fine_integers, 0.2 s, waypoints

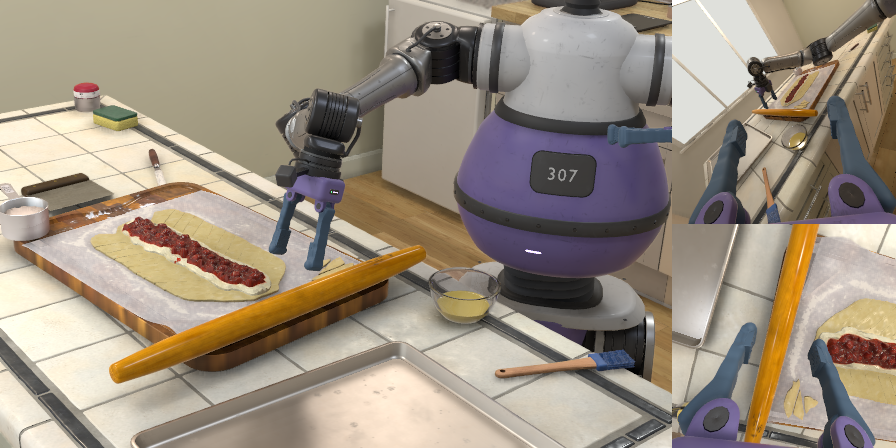R 652 -374 130, 31 -17 -94, -56 -83 -4, 66. L 425 79 283, 13 -99 -7, -95 -10 -29, 100. Camera 2016 -8 797, -89 -20 -40, -23 97 2
65163,-37419,12985,28916,-8944,5356,6600,42518,7942,28295,12109,-14336,14685,10000

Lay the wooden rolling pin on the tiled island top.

65849,-37657,11785,28937,-8998,5266,6600,42484,7933,28327,12095,-14342,14685,10000
